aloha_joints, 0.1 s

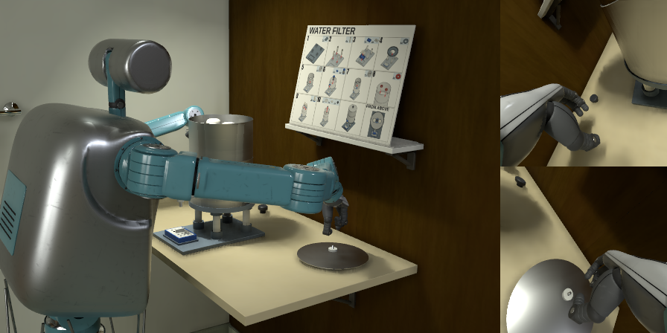R joints 96 30 -90 77 -117 52 -146, 686 -128 72, 0 0 -100, 93 36 0, 20, tips 16 23 106, 17 72 108, 6 43 74. L joints 76 55 -44 71 84 -71 -28, 642 402 132, -1 -1 -100, -84 55 0, 48, tips 15 -15 124, 24 -78 125, 6 -78 125. Torso joints 167. Base. Camera -333 -1284 618, 53 82 -23, 84 -54 1
[1.335, 0.959, -0.769, 1.233, 1.468, -1.247, -0.481, 0.50, 0.015, -0.015, 0.124, 0.024, -0.078, 0.125, 0.006, -0.078, 0.125, 1.674, 0.517, -1.564, 1.344, -2.042, 0.906, -2.546, 0.21, 0.016, 0.023, 0.106, 0.017, 0.072, 0.108, 0.006, 0.043, 0.074, 0.167, 0.000, 0.000, 0.000]

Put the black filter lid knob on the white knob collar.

[1.373, 0.808, -0.811, 1.082, 1.358, -1.176, -0.443, 0.50, 0.015, -0.015, 0.124, 0.024, -0.079, 0.125, 0.006, -0.079, 0.125, 1.675, 0.518, -1.563, 1.344, -2.040, 0.907, -2.546, 0.21, 0.016, 0.023, 0.106, 0.017, 0.072, 0.108, 0.006, 0.044, 0.073, 0.167, 0.000, 0.000, 0.000]
